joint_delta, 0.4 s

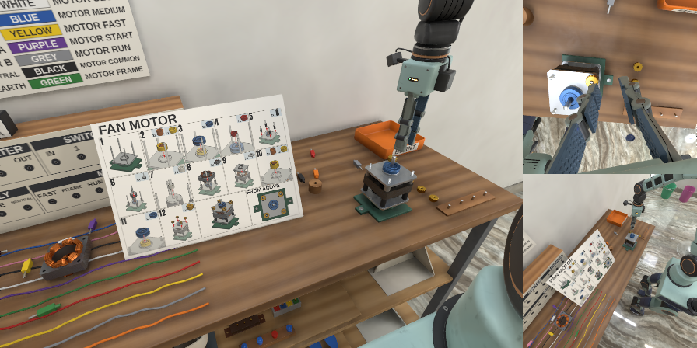R joints 46 27 18 103 -11 51 136, 443 -252 159, 0 -1 -100, 37 -93 1, 30. Torso joints 405. Base. Camera 16 244 489, 77 -24 -59, -33 -94 -6

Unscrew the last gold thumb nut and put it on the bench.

R384490384544569451839500 B500500500
